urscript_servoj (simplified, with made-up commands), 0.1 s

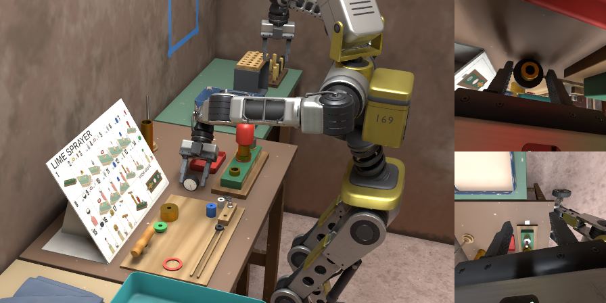R joints 110 78 -84 119 -73 110 121, 334 -335 292, 0 0 -100, -97 -23 0, 64. L joints 83 0 -119 65 82 -99 161, 463 119 26, -3 65 -76, -100 -5 0, 57. Torso joints 393. Base. Camera -106 1689 1021, 25 -85 -47, -95 -30 4
right: servoj([1.9131, 1.3535, -1.4600, 2.0702, -1.2798, 1.9201, 2.1086])
right: rq_move(108)
left: servoj([1.4519, -0.0017, -2.0752, 1.1329, 1.4248, -1.7323, 2.8014])
left: rq_move(124)
set_torso([0.393])
set_base([0.000, 0.000, 0.0000])

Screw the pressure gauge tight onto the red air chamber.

right: servoj([1.9069, 1.3576, -1.4641, 2.0769, -1.2859, 1.9112, 2.1082])
left: servoj([1.4766, 0.0955, -2.0395, 1.2366, 1.4397, -1.6314, 2.8058])
set_torso([0.397])
set_base([0.000, 0.000, -0.0002])
